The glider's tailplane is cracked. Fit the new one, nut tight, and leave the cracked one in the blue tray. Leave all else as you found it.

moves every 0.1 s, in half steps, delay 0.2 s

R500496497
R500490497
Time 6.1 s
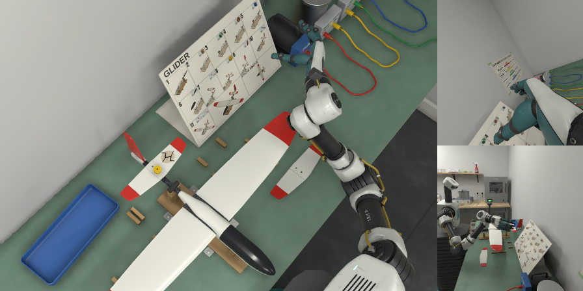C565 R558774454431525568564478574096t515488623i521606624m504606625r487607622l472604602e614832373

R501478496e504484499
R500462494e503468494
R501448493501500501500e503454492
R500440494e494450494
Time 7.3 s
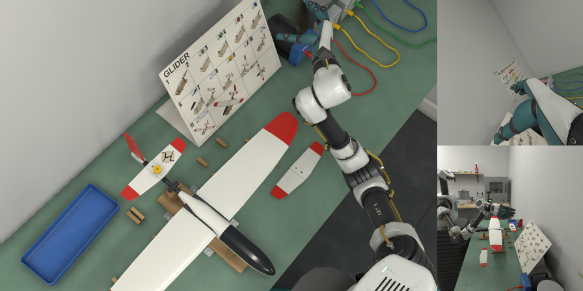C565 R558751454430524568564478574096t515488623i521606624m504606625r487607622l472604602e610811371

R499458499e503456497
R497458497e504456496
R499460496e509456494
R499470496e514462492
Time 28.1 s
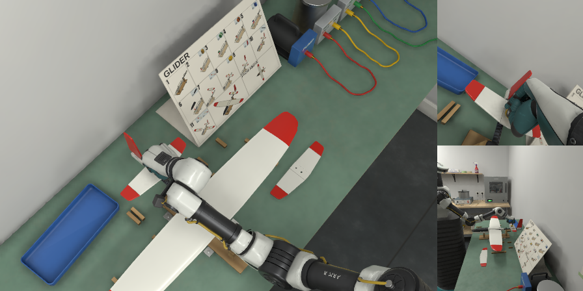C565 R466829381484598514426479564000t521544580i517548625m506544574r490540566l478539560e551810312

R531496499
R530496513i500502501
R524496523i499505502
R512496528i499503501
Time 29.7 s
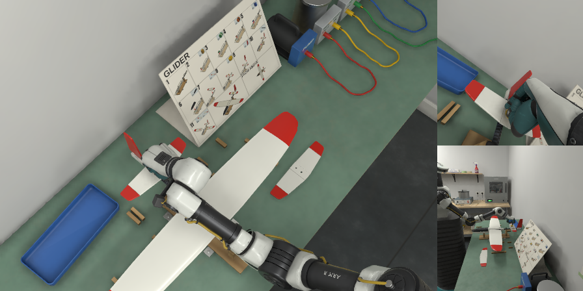C565 R466829381484598514426479564000t521544580i517549625m506544574r490540566l478539560e551810312

R532496500i500497499
R531496514i500497499
R525496524i500499500
R515498522
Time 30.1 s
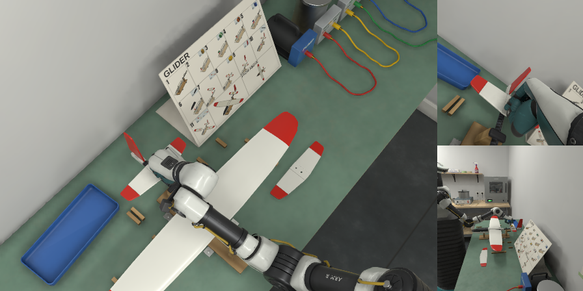C565 R471829379484598514426479564000t521544580i518545623m506544574r490540566l478539560e555814310

R506496513
Ri499504501
hold
Ri500502501
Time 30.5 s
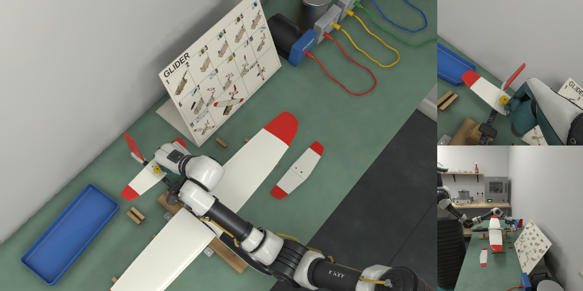C565 R474829383484598514426479564000t521544580i518545624m506544574r490540566l478539560e557814313

R499496497
R495496509i500503501
R490498517i499504501
R482496519
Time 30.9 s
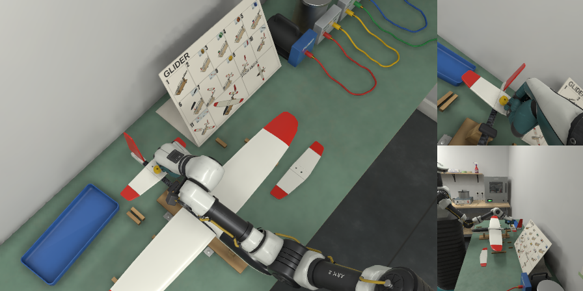C565 R474829383484598514426479564000t521544580i518545624m506544574r490540566l478539560e557814313

R474496513i498507503
R468496503i499507502
R469496489i499504501
R478494478i500499500
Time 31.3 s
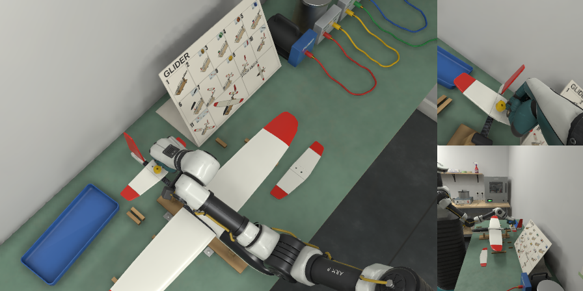C565 R470829387484598514426479564000t521544580i517550625m506544574r490540566l478539560e555811316

R485494470i500501500
R499496467i499500500
R509498468i500499500
R520498474
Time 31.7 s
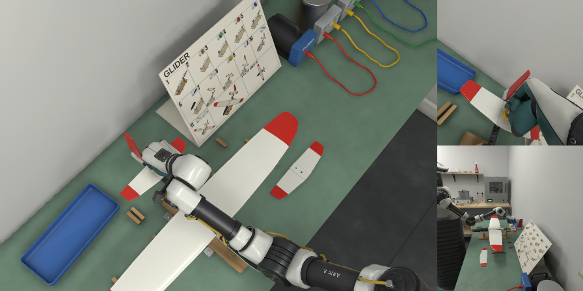C565 R466829383484598514426479564000t521544580i517549625m506544574r490540566l478539560e551809313

R526496483
R531496495
R533496507i500497499
R529496522i500498499
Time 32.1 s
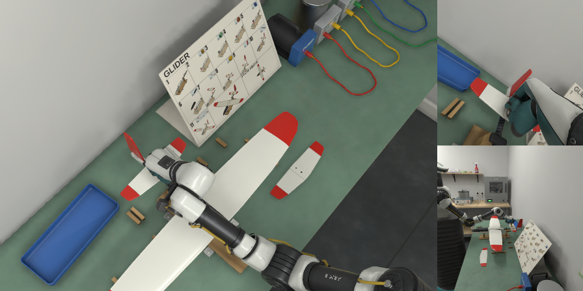C565 R470829378484598513426479563000t521544580i517549625m506544574r490540566l478539560e554814310

R520496530i500501500
R505496531
R494496527i499504502
R482496519
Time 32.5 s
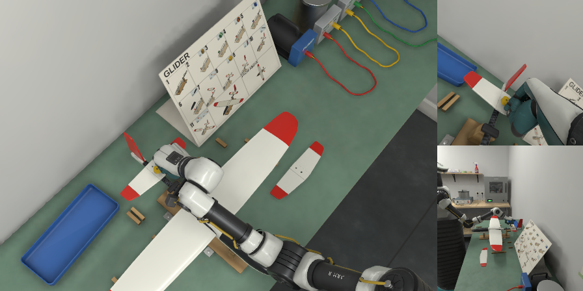C565 R474829384484598514426479564000t521544580i518544623m506544574r490540566l478539560e557814314

R475496511
R470496499
R470496487
R476496477i500501500
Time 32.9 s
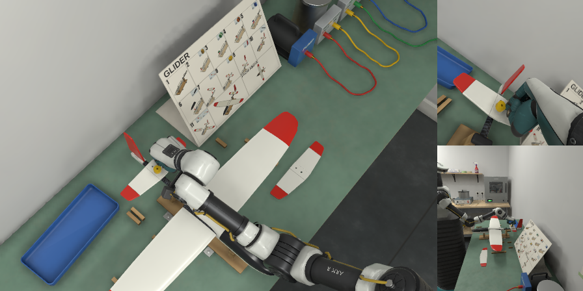C565 R470829387484598514426479564000t521544580i517548625m506544574r490540566l478539560e553810316

R483496469
R497496468i500499500
R509496468i499502501
R520496474i500499500
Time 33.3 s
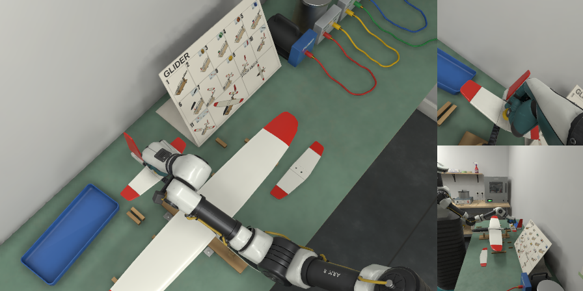C565 R466829382484598514426479564000t521544580i517549625m506544574r490540566l478539560e551810312

R526496483i500498499
R531498495i501496499
R533496507i501496499
R530496520i500499500
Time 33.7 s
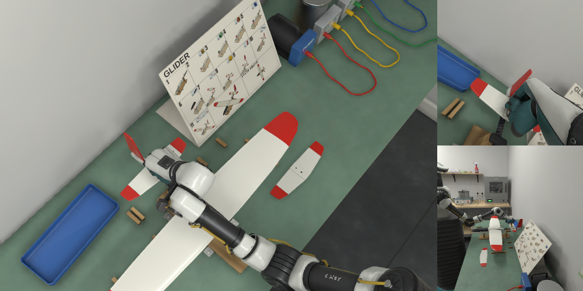C565 R469829379484598514426479563000t521544580i517547624m506544574r490540566l478539560e554814310

R522496529
R507496532i499502501
R493496528
R482496519i499503501
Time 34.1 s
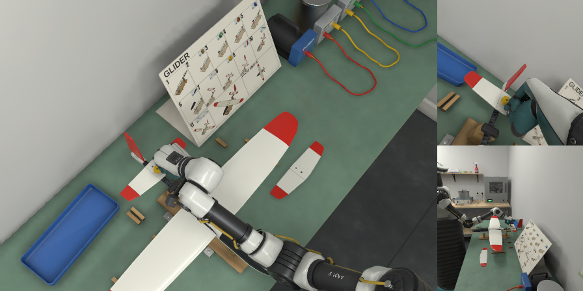C565 R474829383484598514426479564000t521544580i518545624m506544574r490540566l478539560e557814312

R473494510i499503501
R469494498i499503501
R469496489i499503501
R476496477
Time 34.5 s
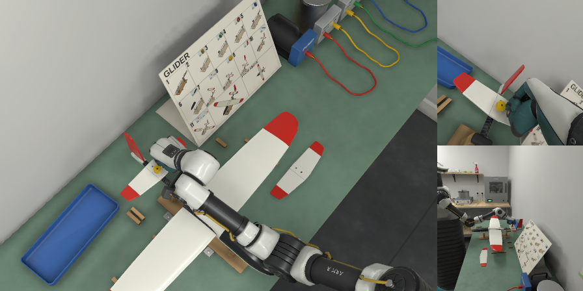C565 R470829387484598514426479564000t521544580i517548624m506544574r490540566l478539560e553810316

R485496470
R498496467i500499500
R509496468
R520496474
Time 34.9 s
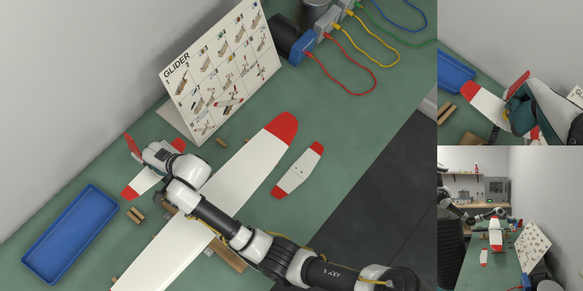C565 R466829383484598514426479564000t521544580i517549625m506544574r490540566l478539560e551809313

R526496483
R531498495
R533498507i500497499
R532498521i500497499
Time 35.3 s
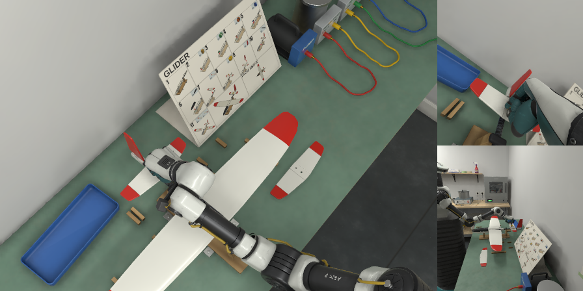C565 R469829379484598514426479564000t521544580i517550625m506544574r490540566l478539560e553813310

R521496528
R505496531
R494496527i500503501
R493494517
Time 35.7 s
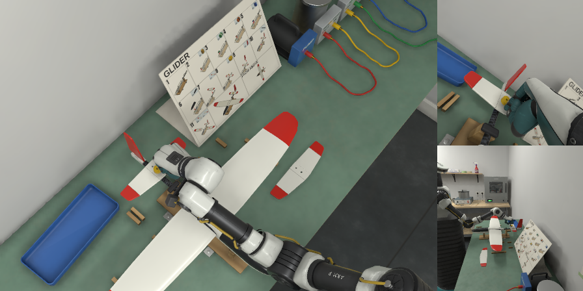C565 R474829384484598514426479564000t521544580i518544623m506544574r490540566l478539560e557814314

Ri499505502
Ri499505502
Ri499503501
Ri499502501
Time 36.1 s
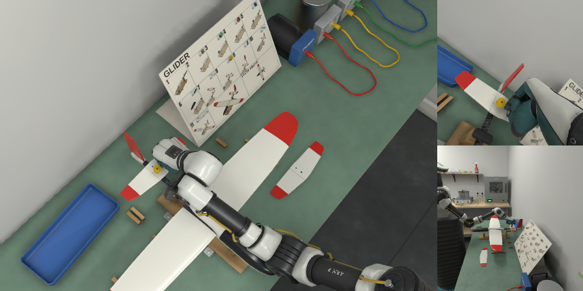C565 R473829386484598514426479564000t521544580i517548625m506544574r490540566l478539560e556812315

hold
hold
R499498495
Ri500501500
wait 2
R488496500i499503501
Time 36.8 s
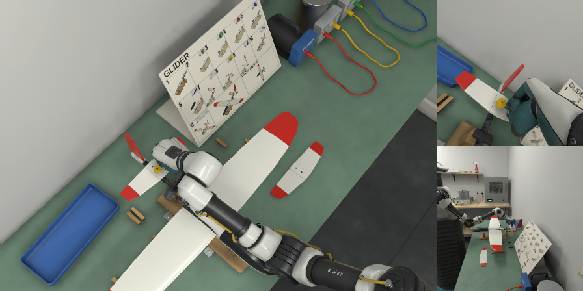C565 R473829386484598514426479564000t521544580i517548624m506544574r490540566l478539560e556812315

R477496503
R469496498
R469496489i500501500
R475496479i500499500
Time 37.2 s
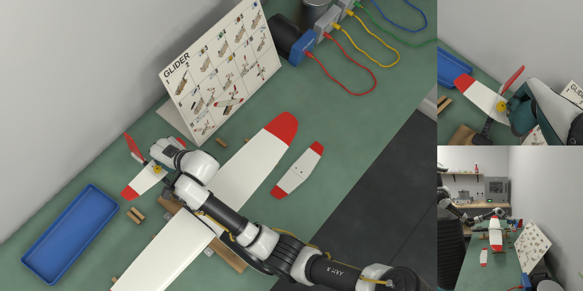C565 R470829387484598514426479564000t521544580i517550625m506544574r490540566l478539560e554811316

R486496473i500498499
R498496468
R509496468
R518496473i501497499
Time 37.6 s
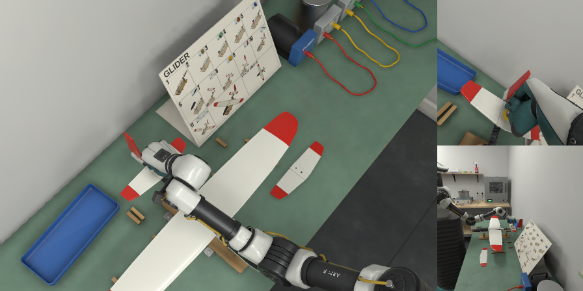C565 R466829383484598514426479564000t521544580i517549625m506544574r490540566l478539560e551809313

R526496483i500498500
R531498495
R531496506
R528498519
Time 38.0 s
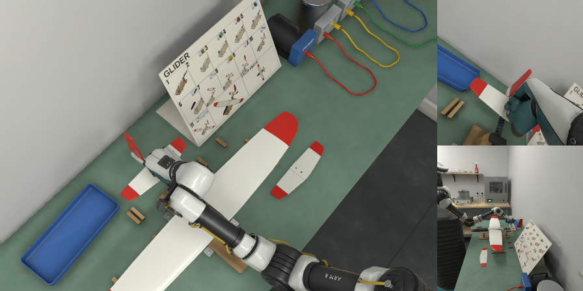C565 R470829379484598514426479564000t521544580i517546624m506544574r490540566l478539560e554814310

R521496528
R512496530i499503501
R504492530i499504502
R500482521i500503501
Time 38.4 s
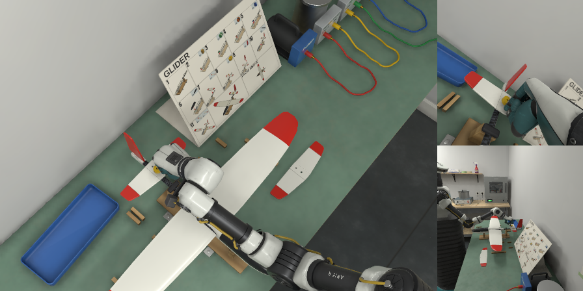C565 R474829384484598514426479564000t521544580i518546624m506544574r490540566l478539560e557814314

R497470510498500499500i500501500
R493466492492500491500
R488468477487500483500
R483472469483500478500i500502501
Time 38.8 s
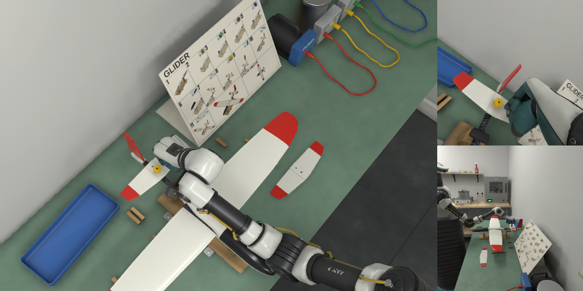C565 R474825386486598512425482564000t521544580i518546624m506544574r490540566l478539560e555811317

R484480468481500477500i500502501
R491486479486500485500
hold
hold
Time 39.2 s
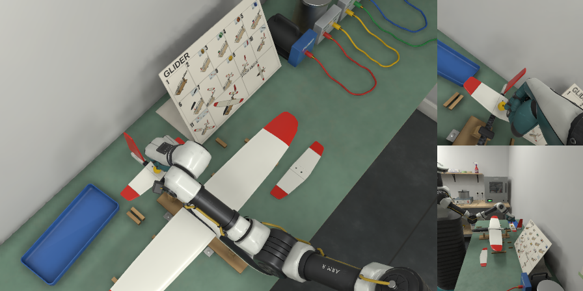C565 R471822381499600500424499565000t521544580i518547624m506544574r490540566l478539560e546803317

hold
hold
hold
Ri499501500
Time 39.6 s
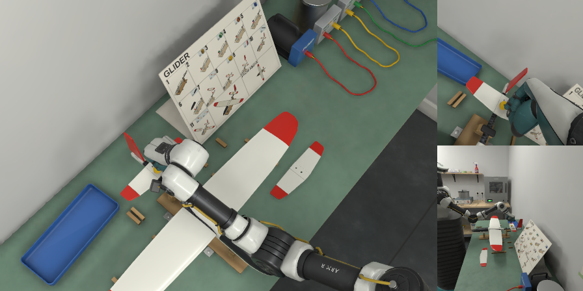C565 R471822381500600500424500565000t521544580i518547624m506544574r490540566l478539560e546803317

Rt500501508i499509503m500500504
Rt498492529i500523504m499505522
Rt496468543i502541504m499528544l501500500
Rt495449533i504549498m500551543
Rt497455513i505536496m501554525
Rt498473499i505521496m502532506
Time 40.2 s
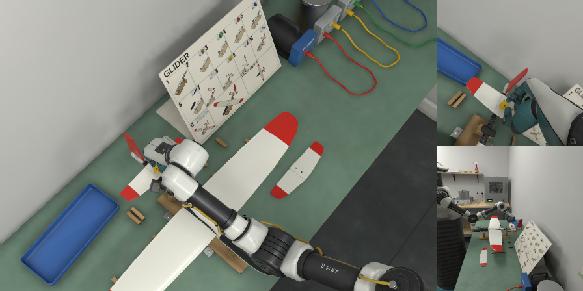C565 R471822381500600500424500565027t518526619i518577629m505558611r490540566l478539560e546803317

Rm501516500
hold
hold
hold
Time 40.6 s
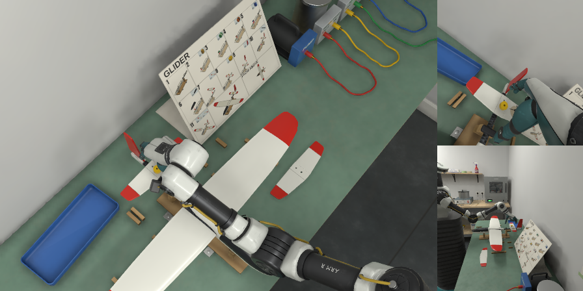C565 R471822381500600500424500565096t515488623i524605624m506605625r490540566l478539560e546803317

R499498497500506500500t500505501i500492501m500494500
R498500499500512500500t500511501i500483501m500488500
R498500499500518500500t500515501i500485501m500488500
R498502499501520498500t500512500i500487500m500488500
R498502499503522499500t500511500i500487500m500488500
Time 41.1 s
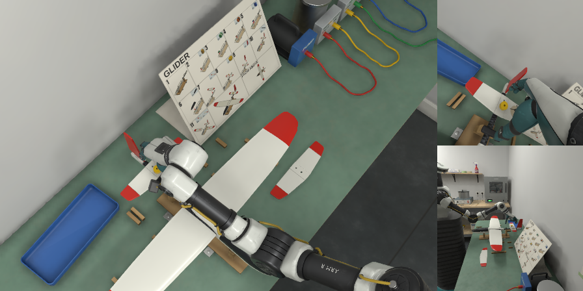C565 R471822381500600500427500569084t515496624i524593625m506597625r490540566l478539560e546802317

R496504500502524501500t500513500i500488500m500488500
R497504501500524500500t500513500i500488500m500488500
R497504501500524500500t500511500i500489500m500488500
R497504501500524500500t500509500i500495500m500488500
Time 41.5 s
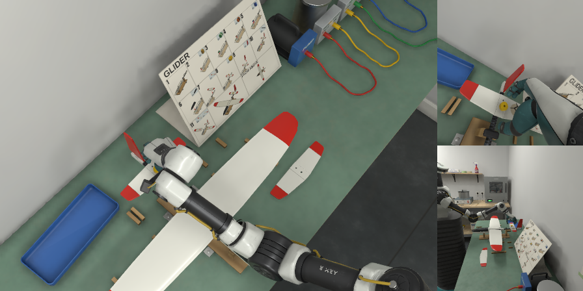C565 R470823381500600500437500578057t515510625i524579625m506584625r490540566l478539560e544802315

R498504499500524500500t500508500i500496500m500495500
R497502501500524500500t500503500m500495500
R498502499503524499500t500499500i500499500m500499500
R497502501503522499500t501505499i500497500m500495499r500500499l501501499
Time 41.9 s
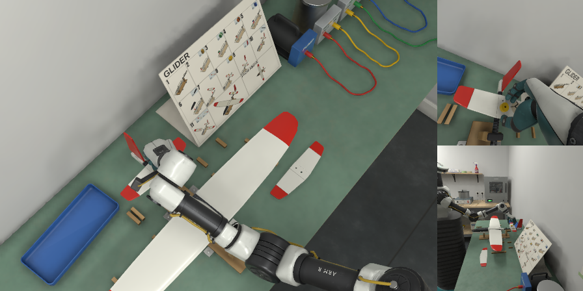C565 R470825382500600499452500588031t515524625i524569625m506570625r490540566l478539560e541800313

R498504499500518500500t500501500i500499500m500499500r499500500
R498504499500512500500t501507499i500497499m500497499r500500499
R499504497500506500500t500499500i500501500m500501500r500500501
R500504496t500499500
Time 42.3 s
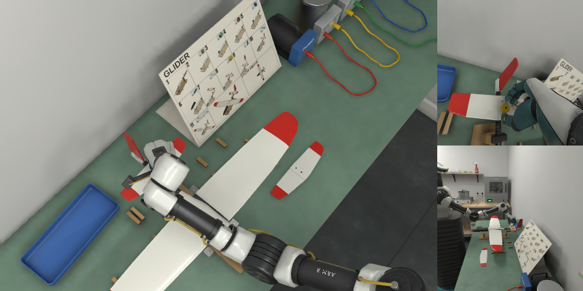C565 R469826383500600500464500593026t515526624i524567625m506567625r490540566l479539559e540798313

R502504497
R502506497
R501504498
R501504498
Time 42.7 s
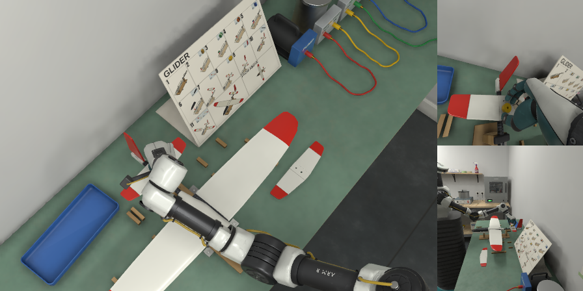C565 R469828383500600500467500594027t515526624i524567625m506567625r490540566l479540559e540798312

hold
hold
hold
hold
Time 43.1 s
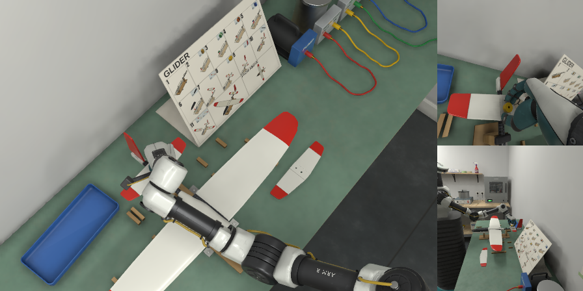C565 R469829383500600500467500594027t515526624i524567625m506568625r490540566l479540559e540799312

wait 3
R502496497
hold
hold
R501496498
Rt500504500i500495500m500496500
hold
Rt500504500i500495500m500496500
Rt500504500i500497500m500496500
Rt500499500i500499500m500499500
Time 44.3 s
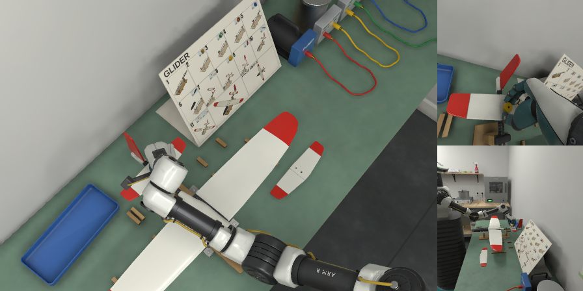C565 R469829383500600500467500594021t515528624i524564625m506565625r490540566l479540559e540799312

Rt500504499i499498499m500499499r500500499
Rt501509497i499496498m500497498r500500497l500500497
Rt501512496i499495498m500496498
R502496497500498500500t501511497r500500497
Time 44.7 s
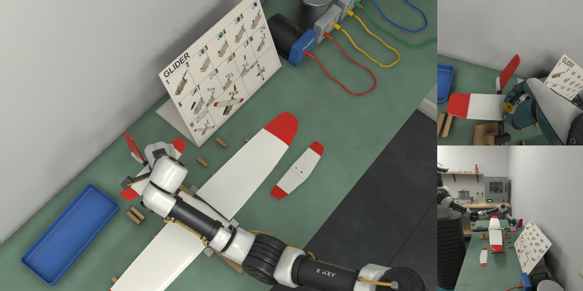C565 R469829383500600500467500594018t515529624i524561625m506563625r490540566l479540559e540799312

R502496497500484500500t500508498i500496499r500500497l501501498
R501496498500466500500r500500497l501501498
R501498498500446500500r500500497l500501498
R501496498500436500500r500500497l500500498
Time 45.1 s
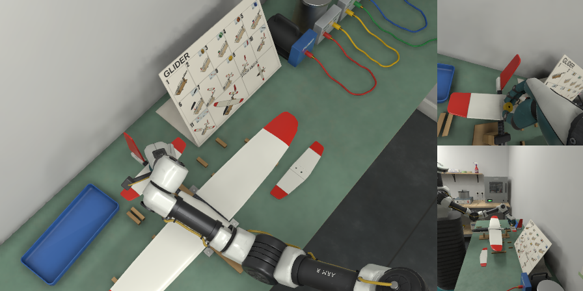C565 R469829383500600500463500593015t515531624i523561625m507562624r490540562l479540556e541799312

R503496499500428500500
R501496498500426500500t501510498i499496499m499495499r500501498l500501498
R501496498500426500500t501512497i499495499r500501498l500501498
R501494498499430502500m499495498
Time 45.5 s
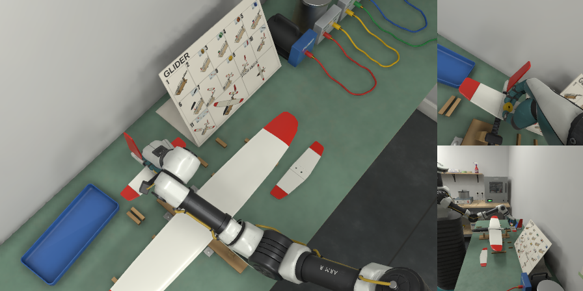C565 R469829383501600500425500567015t515531624i524560625m507562624r490540559l479541553e546802318

R503494499499438502500t501513496i499494498m500494498r500501499
R501494498499450502500
R501494498500470500500
R501492498500488500500r499501499
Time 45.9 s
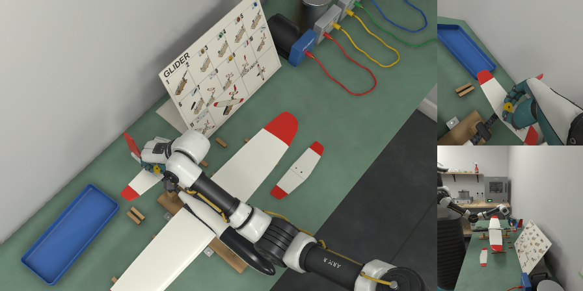C565 R469829383500600500404500528015t516531624i524560625m506562625r490541557l478541551e549799325

R501490498
R501486498
R501486498
R501484498t500509498i499496499m500496498r500501499
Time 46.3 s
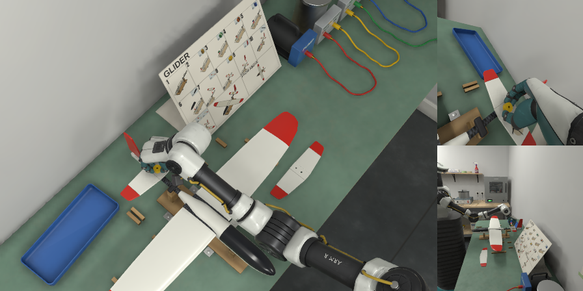C565 R469828383500600500402500519015t516531624i524560625m506562625r490542556l478542551e549798326

R502482497
R500478496
R500474496
R500472496
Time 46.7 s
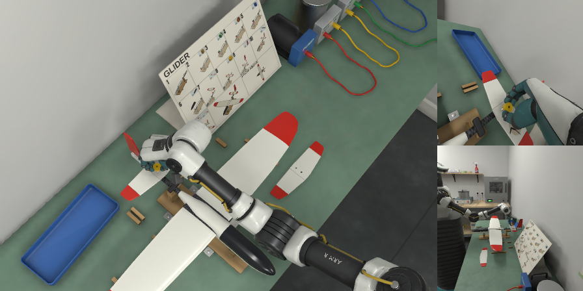C565 R469826383500600500402500519015t515531624i524560625m506562625r490543556l478542551e548797327

R502474497
R502478497
hold
hold
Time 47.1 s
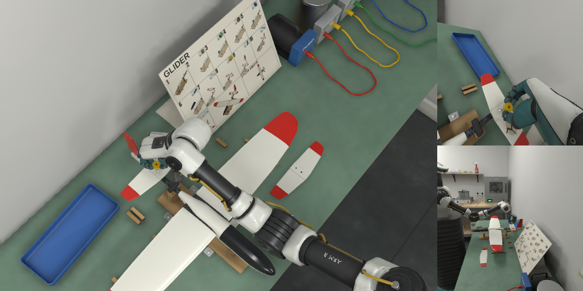C565 R469821383500600500402500519015t515531624i524560625m506562625r490543556l478542551e548796327

hold
R520494493504506509500
R542492487508512518500
R568492479509516524500
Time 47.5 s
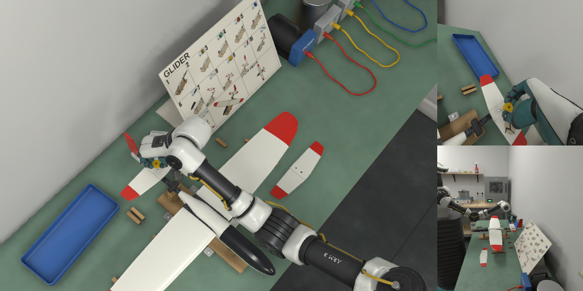C565 R469821383500600500402500519015t515531624i524560625m506562625r490543556l478542551e547796327

R579490476511518525500t501511497i499495499m500494498
R587490474511518525500t501513496i499494498
R588492472510520522500
R586490471509524517500m499493497
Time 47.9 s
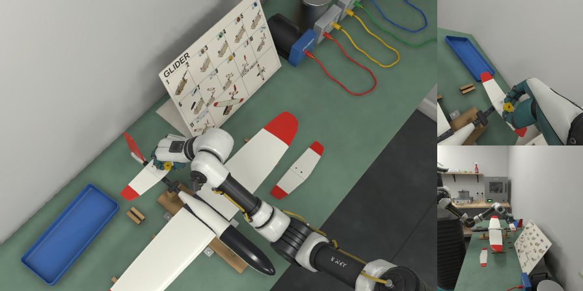C565 R481819380485598508406483529015t515531624i524560625m507562625r490543556l478542551e568814324

R583490472509530512500
R582488474507534508500
R583490472506538506500
R583492472506540506500
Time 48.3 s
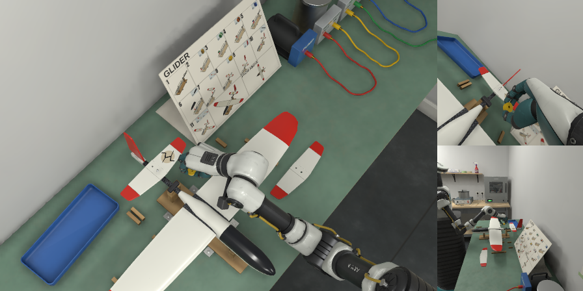C565 R496818376476596516413471541014t515531624i524560625m506562625r490543556l478542551e583822321

R582496474506542506500
R584500475506542506500
R582504474504542505500
R582506474504540505500
